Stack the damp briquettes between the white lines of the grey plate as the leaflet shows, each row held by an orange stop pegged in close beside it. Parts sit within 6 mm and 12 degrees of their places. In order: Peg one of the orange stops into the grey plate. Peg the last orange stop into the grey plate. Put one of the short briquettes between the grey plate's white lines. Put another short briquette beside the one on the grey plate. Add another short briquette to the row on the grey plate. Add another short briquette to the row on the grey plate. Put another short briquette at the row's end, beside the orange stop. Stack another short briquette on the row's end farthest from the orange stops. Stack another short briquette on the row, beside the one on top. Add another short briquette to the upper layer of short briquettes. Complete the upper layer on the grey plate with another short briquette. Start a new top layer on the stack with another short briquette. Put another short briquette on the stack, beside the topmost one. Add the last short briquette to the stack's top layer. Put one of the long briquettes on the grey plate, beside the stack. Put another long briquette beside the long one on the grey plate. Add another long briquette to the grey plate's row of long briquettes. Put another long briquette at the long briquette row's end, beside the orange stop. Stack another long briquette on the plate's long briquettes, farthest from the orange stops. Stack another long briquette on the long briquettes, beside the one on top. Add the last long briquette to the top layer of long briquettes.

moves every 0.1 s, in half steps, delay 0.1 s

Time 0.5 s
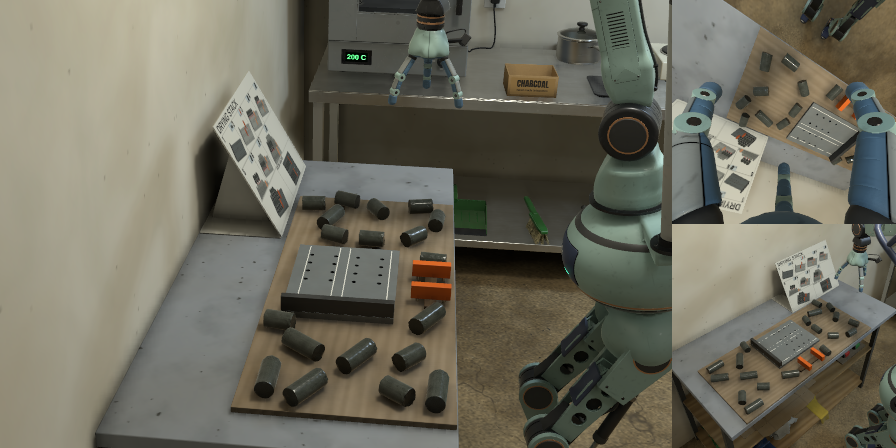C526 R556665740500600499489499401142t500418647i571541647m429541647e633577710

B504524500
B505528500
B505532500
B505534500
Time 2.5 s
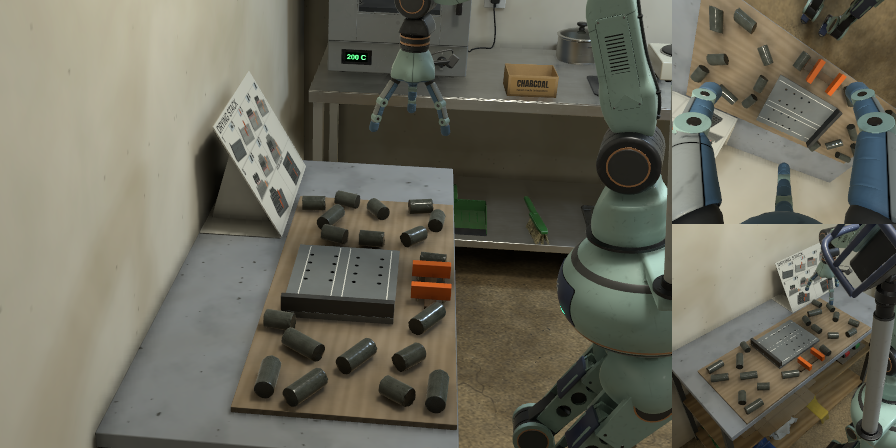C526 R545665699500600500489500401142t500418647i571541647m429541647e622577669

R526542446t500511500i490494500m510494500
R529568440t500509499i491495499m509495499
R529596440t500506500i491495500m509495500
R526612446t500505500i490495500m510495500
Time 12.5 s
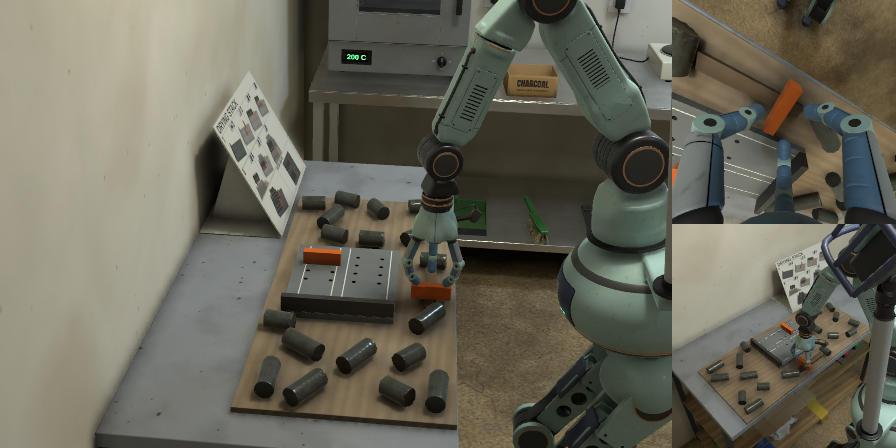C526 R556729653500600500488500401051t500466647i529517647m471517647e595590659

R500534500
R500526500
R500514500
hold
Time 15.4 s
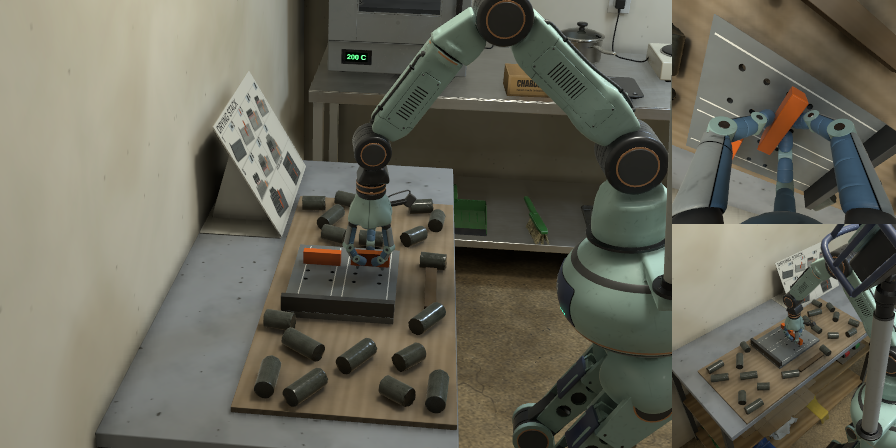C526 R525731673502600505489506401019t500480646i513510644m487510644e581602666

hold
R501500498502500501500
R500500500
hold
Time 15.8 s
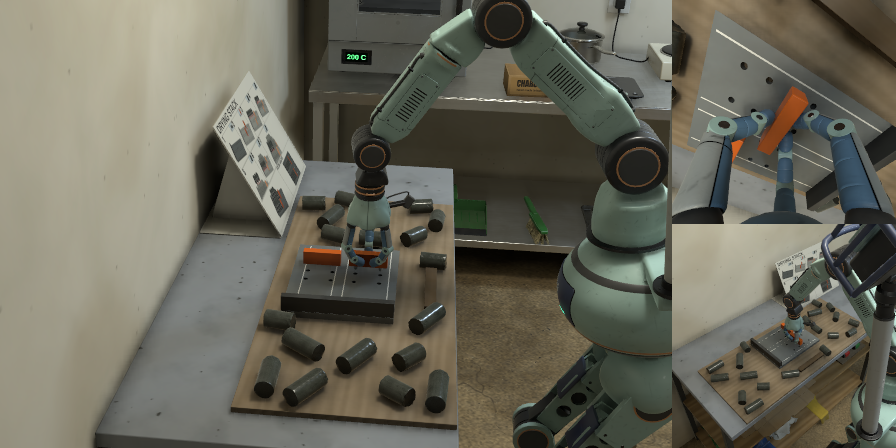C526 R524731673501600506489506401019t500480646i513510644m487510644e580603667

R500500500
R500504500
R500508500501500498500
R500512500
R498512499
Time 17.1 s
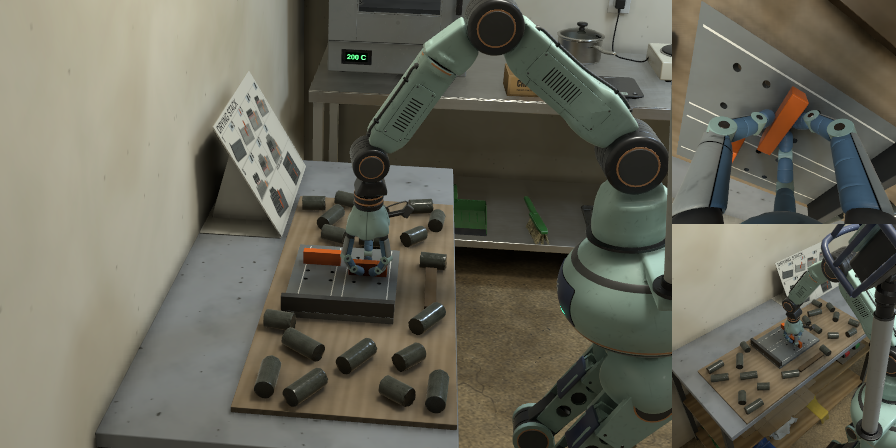C526 R524736674501600507489507401018t500480646i512510644m487510644e577606666

Rt500502499i501498500m499498500
Rt500494500i510503502m490503502
Rt500488500i515506502m485506502
Rt500488500i515507502m485507502
Ri509505501m491505501
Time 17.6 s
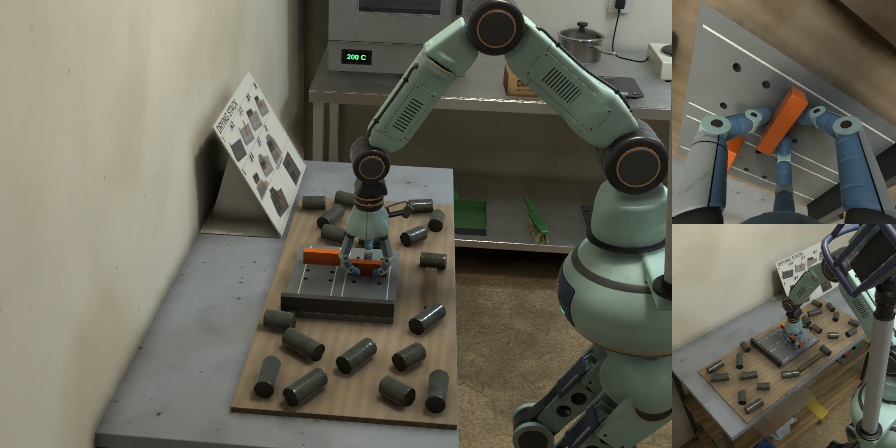C526 R524737674501600507489507401039t500471646i523513646m477513646e577606666

Rt500498500
Ri501500500m499500500
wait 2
R500476500
R502454494502498501500t500493500i506503500m495503500
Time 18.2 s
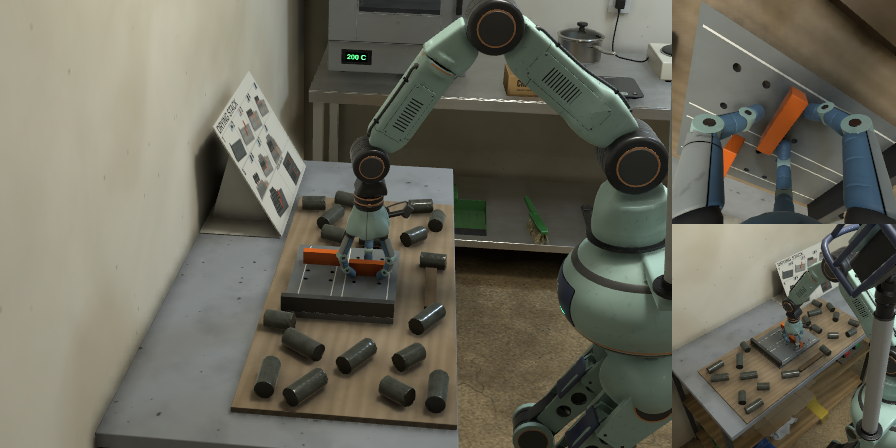C526 R524737674501600507489507401050t500467646i529516646m471516646e577606666

R506442468502490501500t500485500i513508500m487508500
R511442435501478498500
R518458404501466498500
R523474379501458498500m497502500
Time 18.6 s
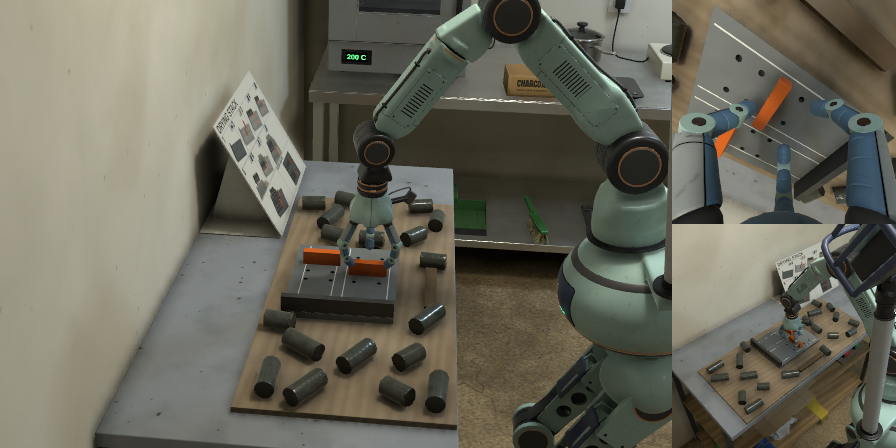C526 R525727669500600508494508400069t500457646i537521647m463521647e583599663

R524486369500456500500
R524492367500456500500
R524498369500454500500
R525504368500454500500
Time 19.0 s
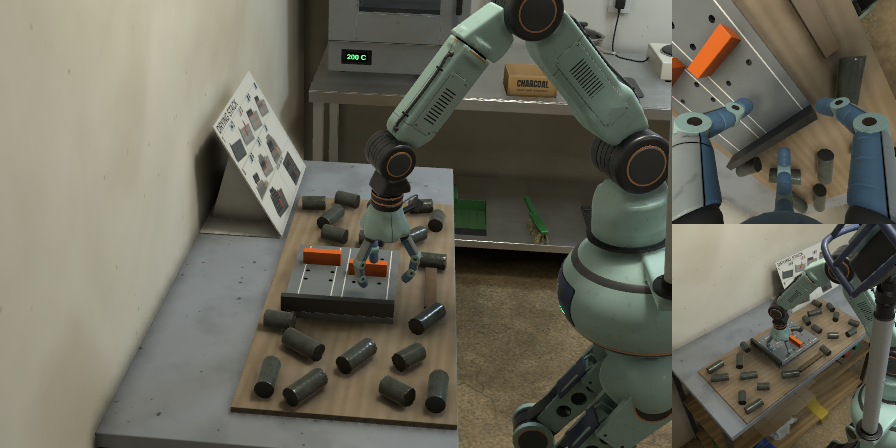C526 R530722640498600509528509405080t500452646i542524646m459524647e588596651

R523512371500456500500
R523518377500458500500
R519526402500466500500
R514530432497476500500
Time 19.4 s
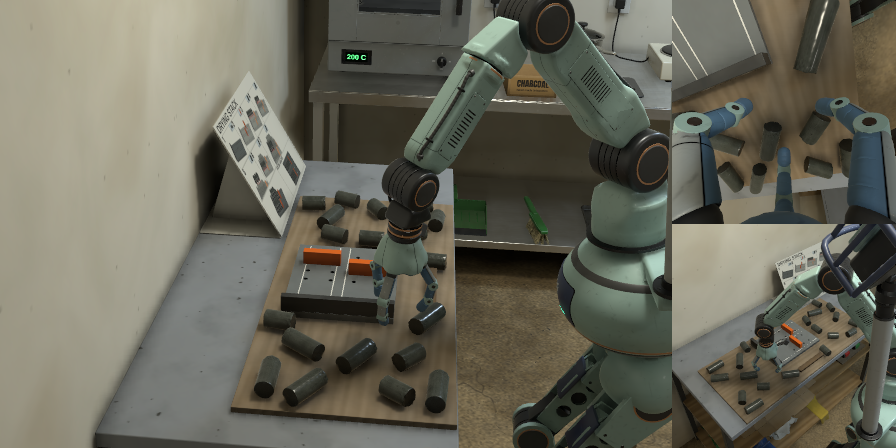C526 R535724612494599509558511419080t500452646i542524646m459524647e589598638

R506522466497488500500
R502508489
hold
hold
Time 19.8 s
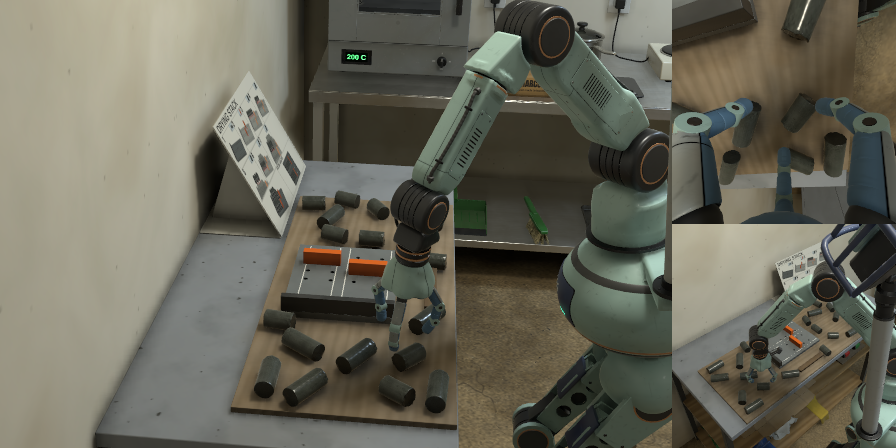C526 R537728603493599508567510427080t500452646i542524646m459524647e588601632

hold
hold
R502516501
R504532501t500501500i499499500m501499500
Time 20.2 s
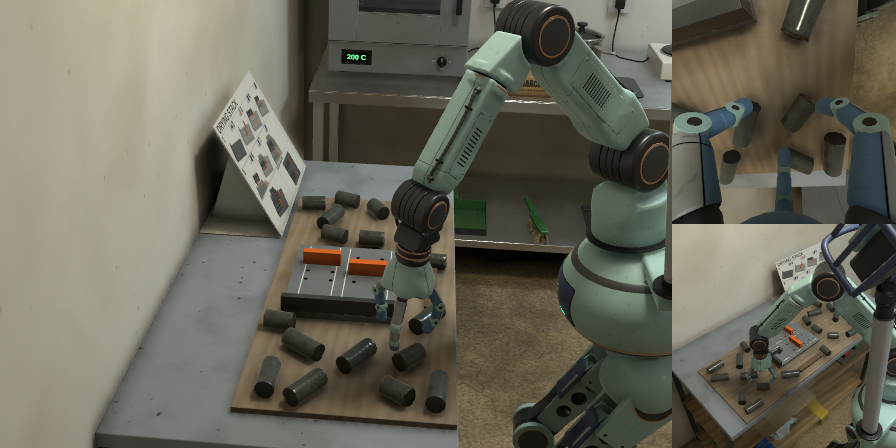C526 R537728603493599507567510426080t500452646i542524646m459524647e588601632

R503538500t500504500i494497500m506497500
R500536500t500505500i496498500m504498500
R500530500t500512500i490494500m510494500
R500520500t500512500i490494500m510494500
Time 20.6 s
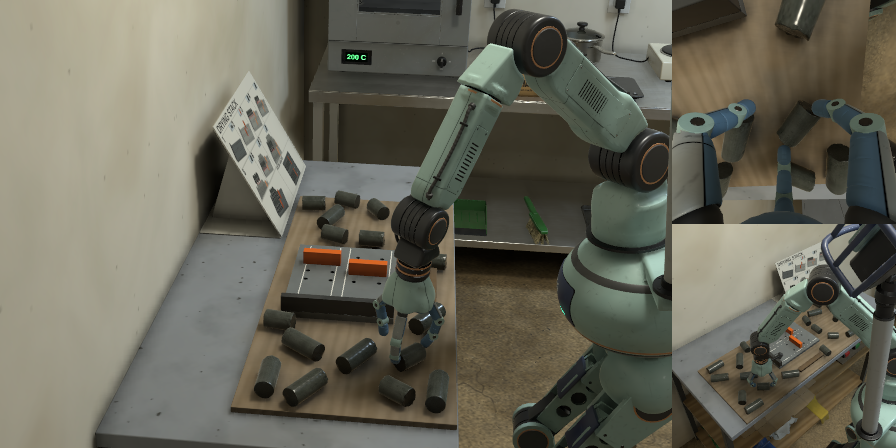C526 R538735603494599508567510426072t500455646i538522646m462522647e585605630

R500510500t500511500i490494500m510494500
R500504500t500499500i497499499m503499499
R500504500t500499499i494498498m506498498
hold
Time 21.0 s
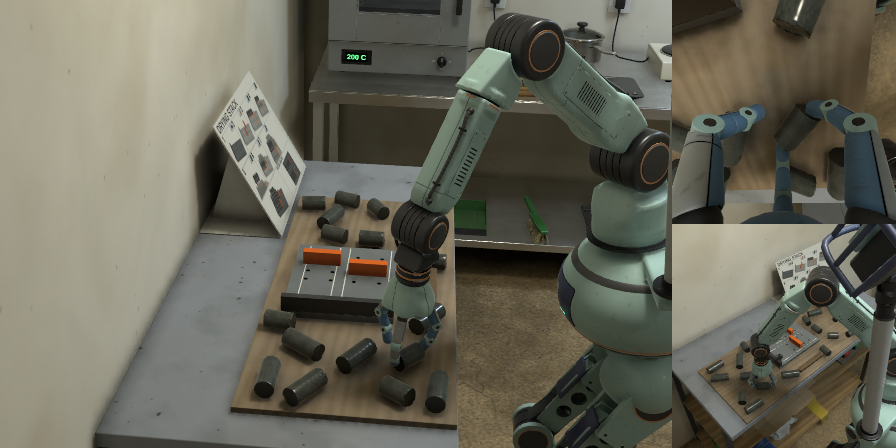C526 R538738603493600507567510426057t500466646i534517647m466517647e584607630

hold
hold
R500482500
R497458503500502500500
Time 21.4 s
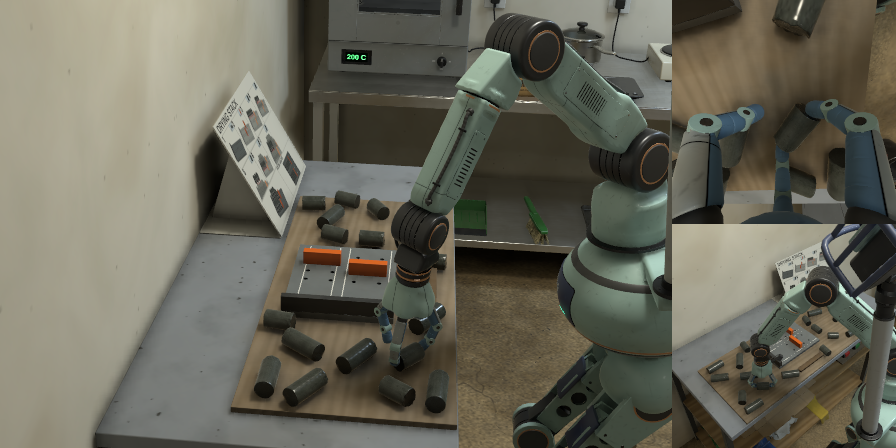C526 R538738603494600507567510426057t500466645i533517646m466517646e584607630

R487438518498508499500
R470432535497516497500
R449440559495530496500
R431456578494540495500
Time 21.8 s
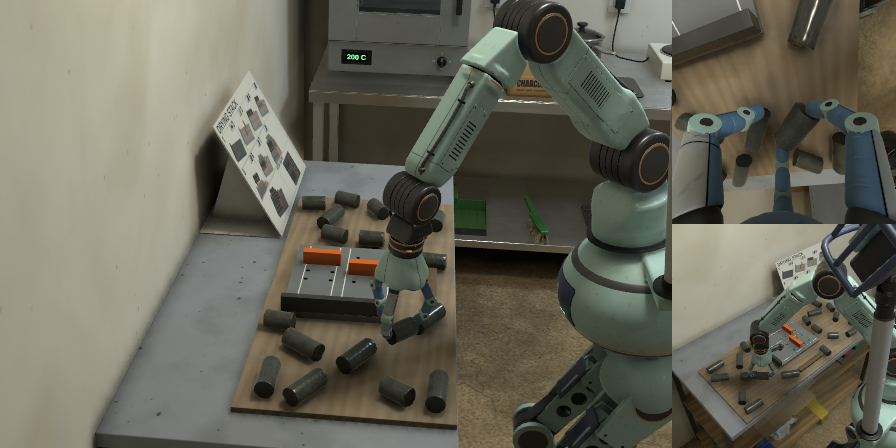C526 R535726606494600507562509422056t500466645i533517646m466517646e588601635

R421470590493546496500
R420480595493546496500
R420490597493548496500
R420498595491548498500
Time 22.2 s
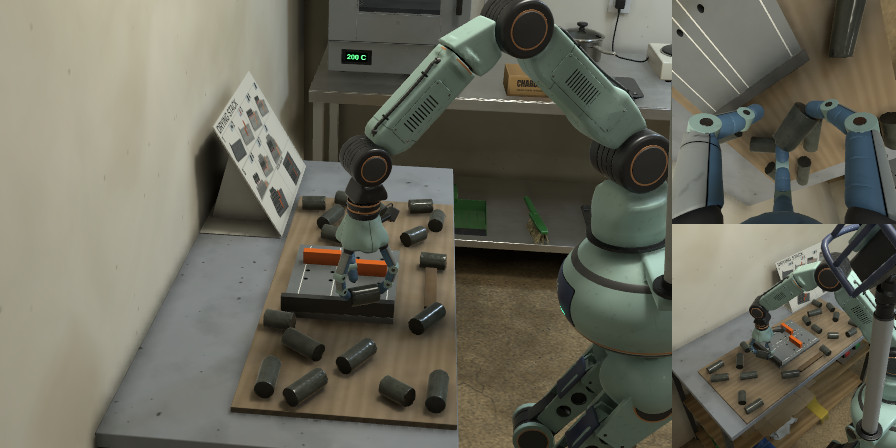C526 R519719625499600502534502406056t500466645i533517646m466517646e583602646

R421508593492546501500
R425516589492544501500
R442524569494534500500
R462530546496524502500
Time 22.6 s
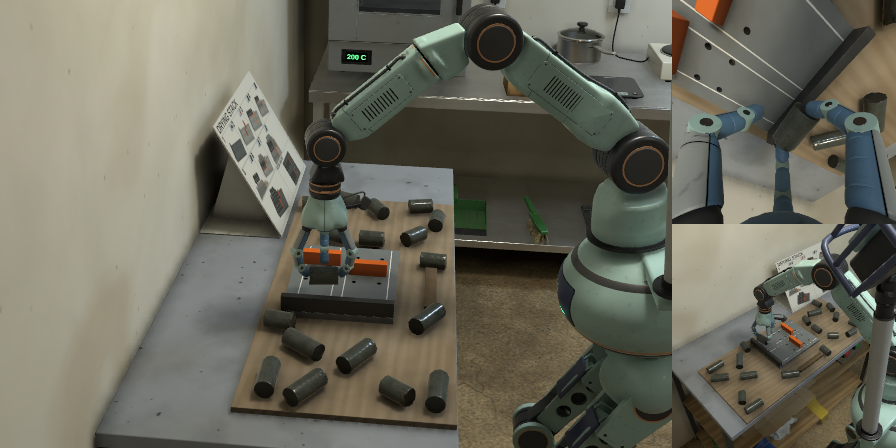C526 R501721647501600494497494400056t500466645i533517646m466517646e574610656

R480520523
hold
hold
R501500498
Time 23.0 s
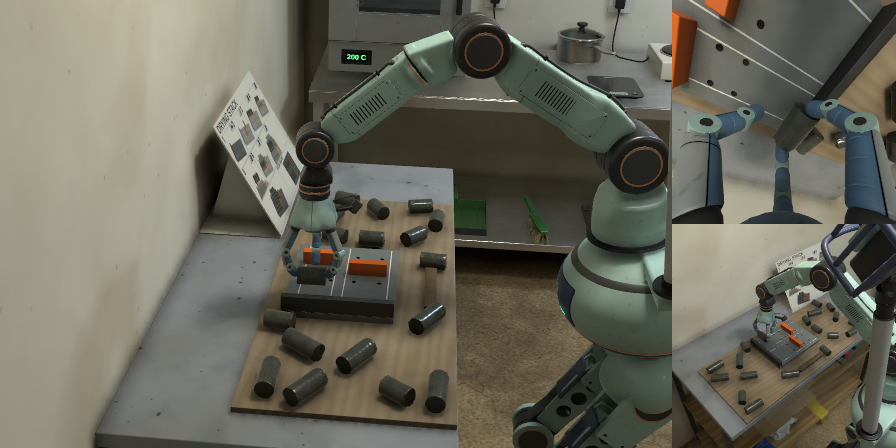C526 R497724651499600493489493401056t500466645i533517646m466517646e570615659

hold
R500500500500502500500
hold
hold
hold
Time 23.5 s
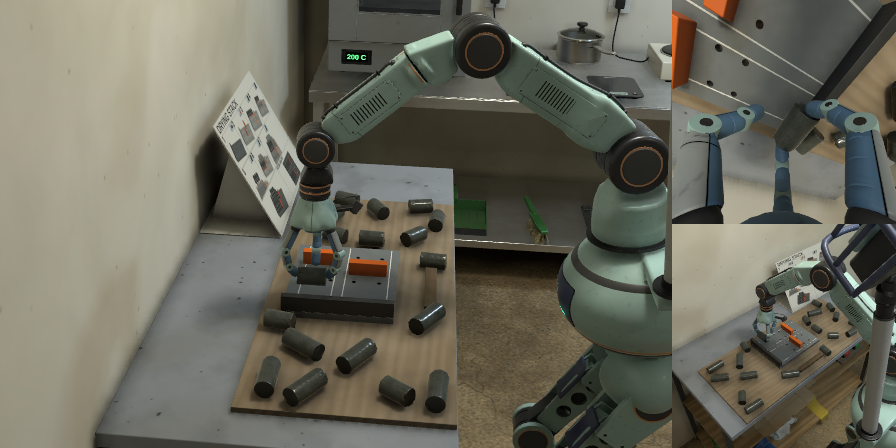C526 R497724651499600493489493401056t500466645i533517646m466517646e570615659

hold
R501518498
R503536497
R501544496
R500540497
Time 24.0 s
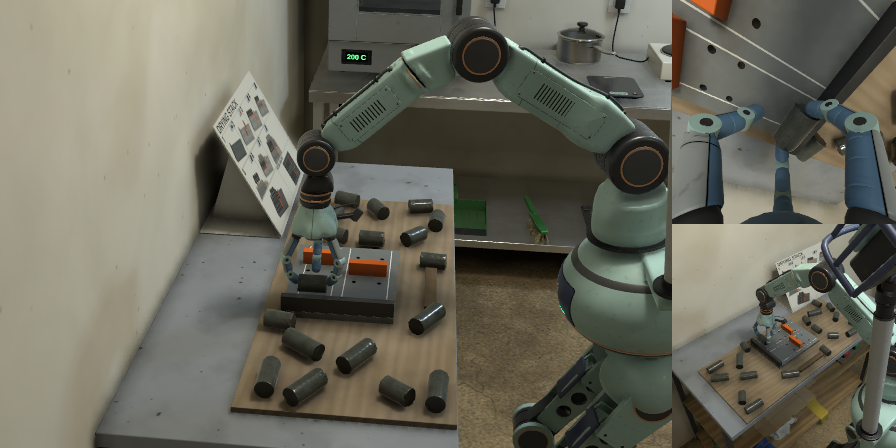C526 R497729650499600493489493401056t500466645i533517646m466517646e569616659

R500528497500500500500
R500514497t500499500
R500508497t500496501i498501500m503501500
Rt500491501i503505500m497505500
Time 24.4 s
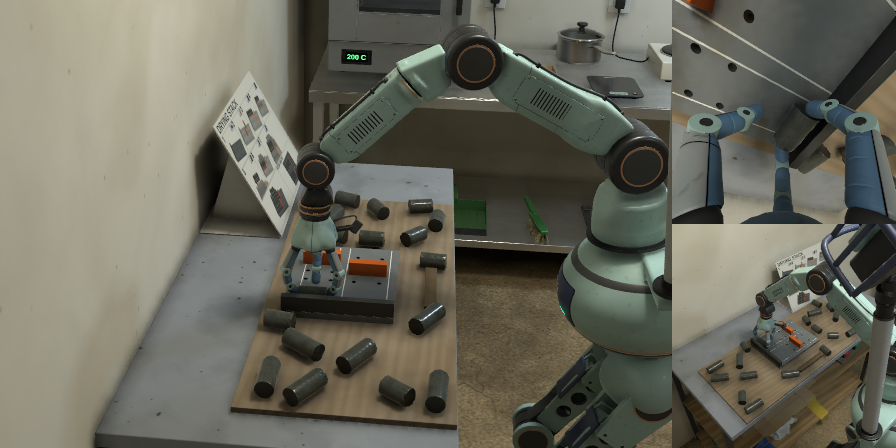C526 R497734650499600493489493401057t500466645i533517646m466517646e567620659

Rt500488501i507507501m493507501
Ri507506500m493506500
Ri505503500
R500500500
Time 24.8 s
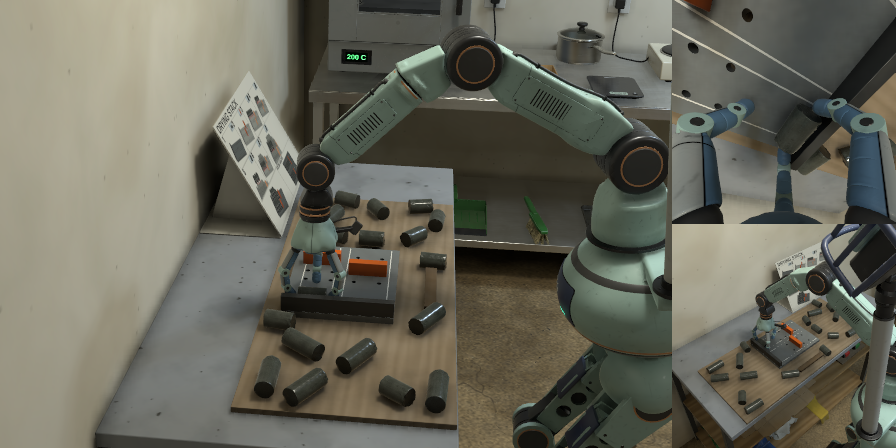C526 R497735650499600493489493401076t500453647i540523646m460523647e566620659

R500498500
R500480500
R500460503t500499500
R504448522503504500500
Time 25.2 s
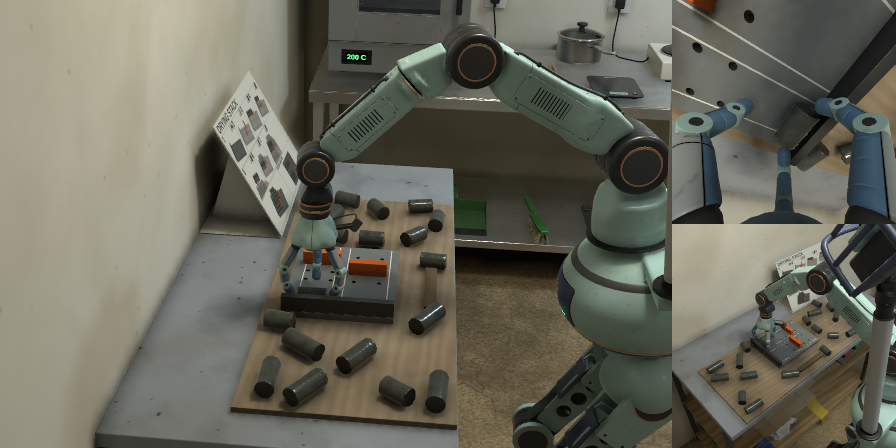C526 R497732650499600493489493401079t500453647i541524646m459524646e567619659

R508446549506508500500
R514460578508510497500
R517476602511514496500
R519486615513516498500
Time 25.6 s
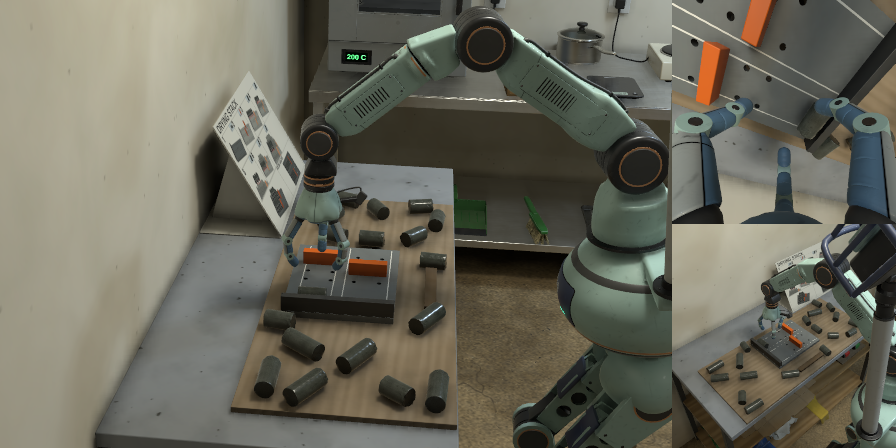C526 R499722662500600498483498402079t500452647i541524646m459524646e571613663

R519490618513518498500
R520496616514518496500
R520500616512516495500
R519504618512516495500
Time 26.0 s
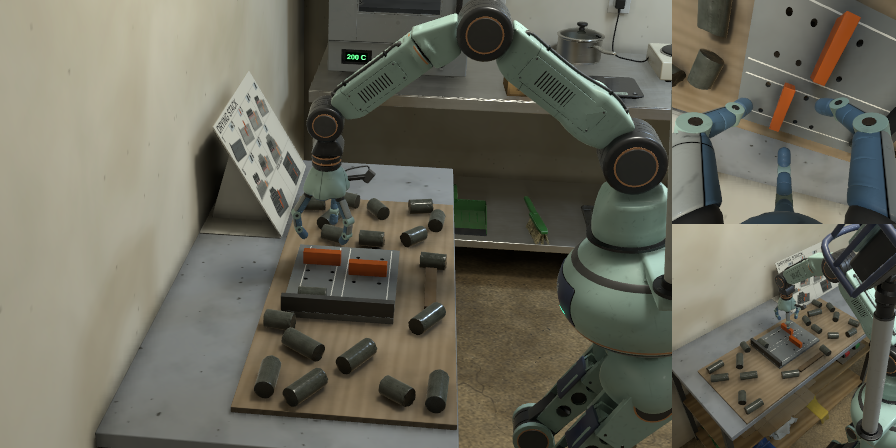C526 R504721688502600507470507405079t500452647i541524646m459524646e574610672

R518508616514518496500
R518512616514518496500
R517518608511516496500
R514526584508512497500
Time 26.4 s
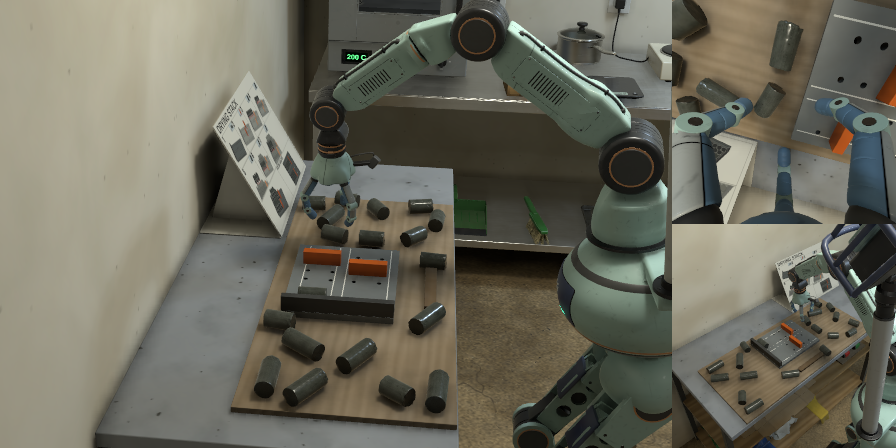C526 R508723713507599514458516410079t500452647i541524646m459524646e573613681

R510528559508508497500
R503518527
hold
hold
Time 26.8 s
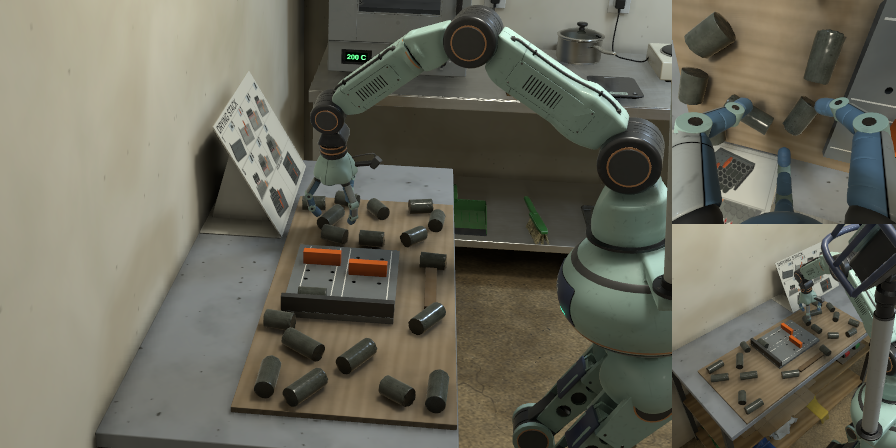C526 R510727724510598518454520413079t500452647i541524646m459524646e571618687

R501500498
R500502500
R498516499
R497530497500498500500t500501500i499500500m501499500
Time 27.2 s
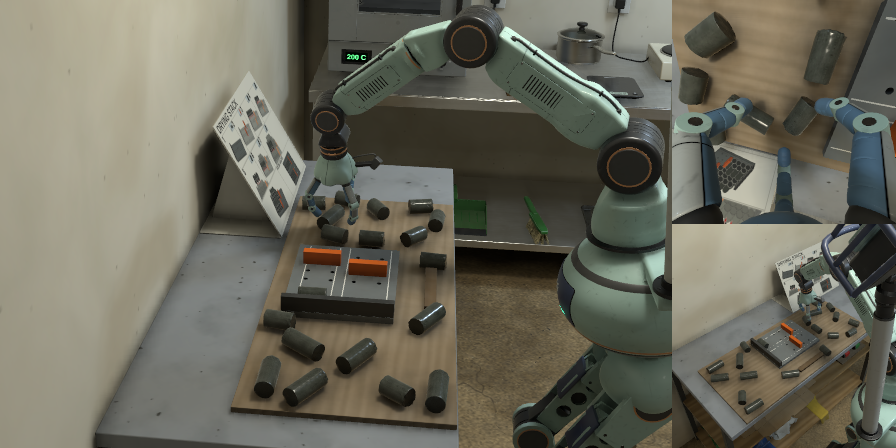C526 R510728724509598518454520413079t500452647i541524646m459524646e571618687

R497538497t500505500i494497500m505497500
R498538499i496498500m504498500
R500530500t500512500i490494500m510494500
R500520500t500512500i490494500m510494500
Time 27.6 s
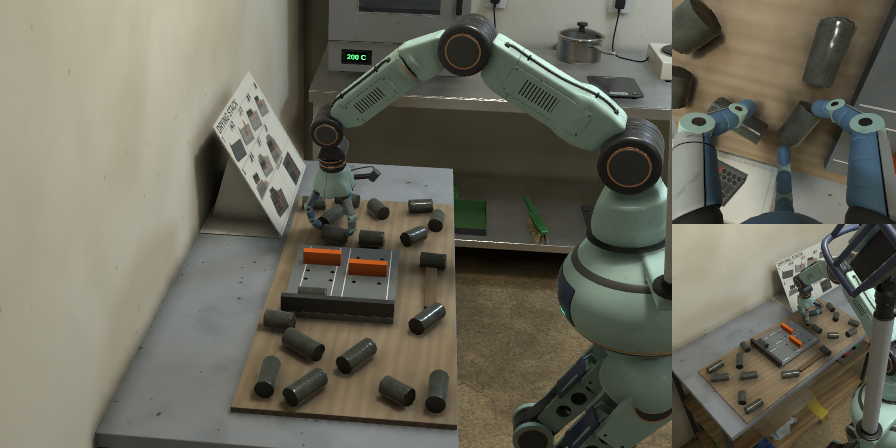C526 R509735724509598518455520413072t500456647i537522646m462522646e569622688

R500510500t500511500i491494500m510494500
Rt500500499i497499499m503499499
Rt500499498i494499498m506499498
Rt500499499
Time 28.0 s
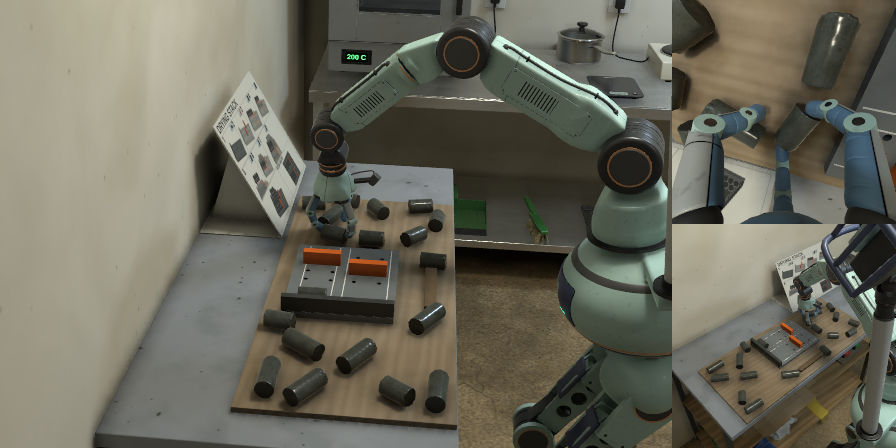C526 R509737724509598518455520413056t500468647i533517647m466517647e568624688

Rm506499499
hold
hold
R502482501
R500458497
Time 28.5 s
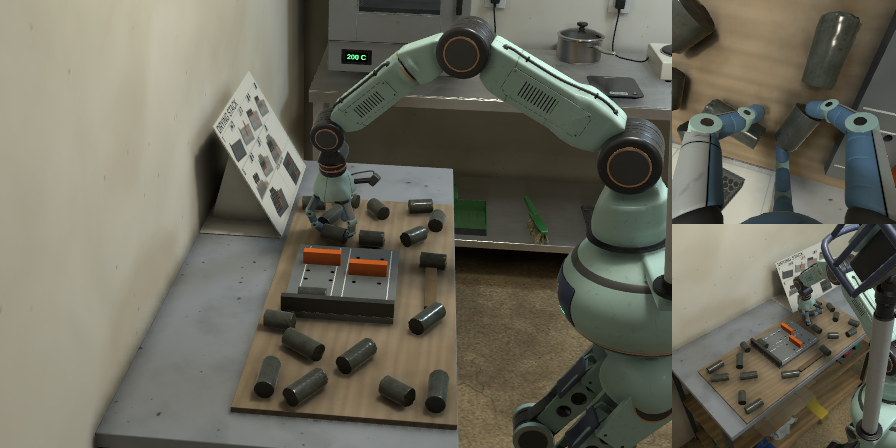C526 R509737724509598518455520413056t500466645i533517646m466517646e568624688

R496436478500496500500
R492428451497492500500
R486438419497488500500
R482456394497484500500
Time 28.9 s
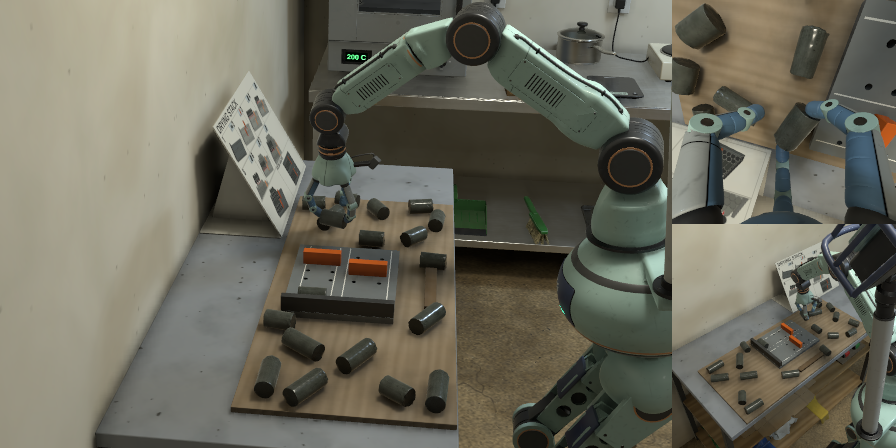C526 R509725719508598518458519412056t500466645i533517646m466517646e572616684

R479470378497480500500
R479480378497480500500
R480490377497480500500
R480498374497480500500
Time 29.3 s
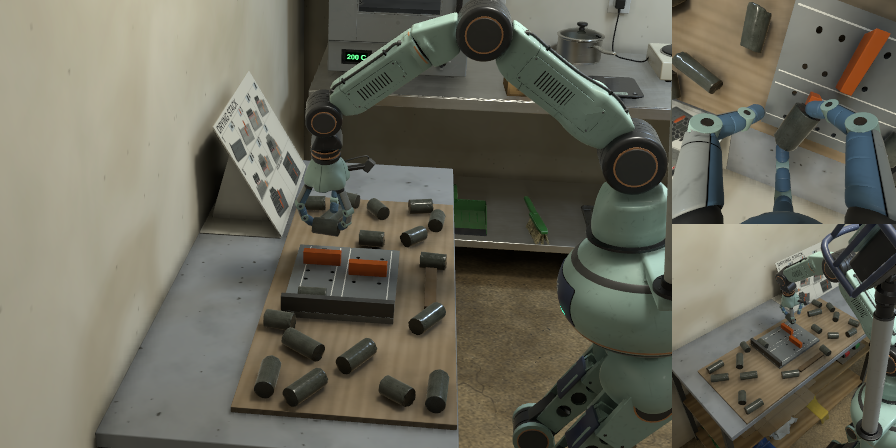C526 R504717691505598517472518406056t500466645i533517646m466517646e574610672

R479506375497480500500
R481514382494480500500
R485526407494484500500
R487530436497490500500
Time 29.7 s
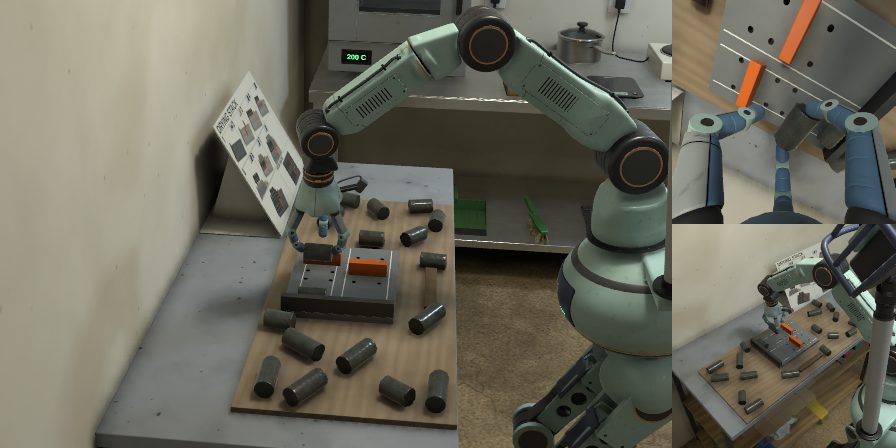C526 R499719665502599516486516402056t500467645i533517646m466517646e572612661

R494522468
R498506490499498502500
hold
hold
